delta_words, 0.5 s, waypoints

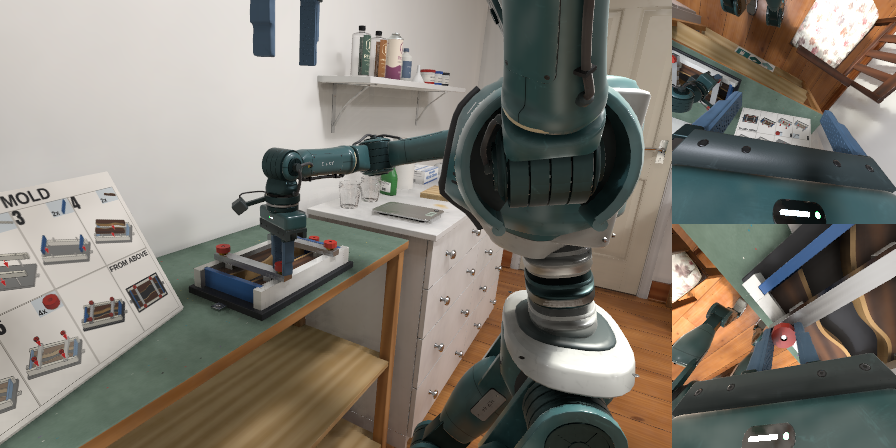R -95 339 826, 1 100 0, -58 0 81, 29. L -55 -46 517, 0 100 0, -30 0 -95, 110. Base. Camera 1262, 1 28 96, 100 -4 0

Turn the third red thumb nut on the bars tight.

R left 2 cw 63 close 10 L right 0 B501500500
